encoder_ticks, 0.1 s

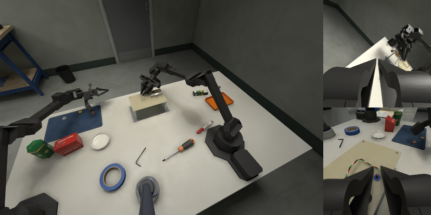R joints 20 48 54 56 93 72, 494 -132 116, -43 72 -55, 85 53 3, 12. L joints 20 53 55 85 60 118, 609 79 112, 11 -96 -24, -72 -25 65, 3. Camera -88 -29 664, 60 -24 -77, -37 -93 0
2277,2589,2660,2680,3101,2870,12,2279,2657,2679,3010,2735,3388,3

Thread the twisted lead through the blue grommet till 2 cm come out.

2277,2589,2655,2679,3106,2876,15,2279,2657,2679,3010,2735,3388,3
